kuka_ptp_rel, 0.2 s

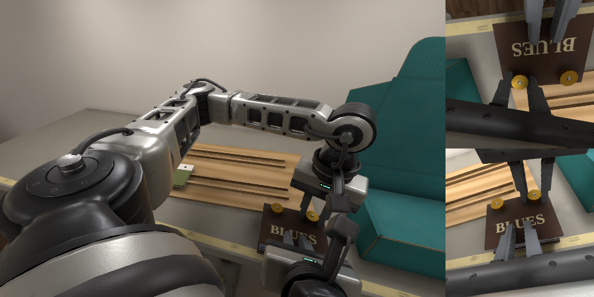R joints 81 -4 -103 125 -160 87 -86, 303 159 57, 63 53 -56, 64 -77 -1, 16. L joints 86 50 -83 119 -90 94 -90, 379 176 55, 0 0 -100, -37 93 0, 26. Torso joints 339. Base. Head 57 34. Camera 88 74 391, 45 69 -56, 84 -55 0

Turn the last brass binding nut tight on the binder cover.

R: PTP_REL {A1 -0.24, A2 0.01, A3 -0.42, A4 -0.12, A5 -0.44, A6 -0.15, A7 0.16}
L: PTP_REL {A1 0.04, A2 -0.04, A3 -0.51, A4 0.11, A5 -0.31, A6 -0.48, A7 -13.41}
L: GRIP(20.0)
SET_torso({t1 2.6})
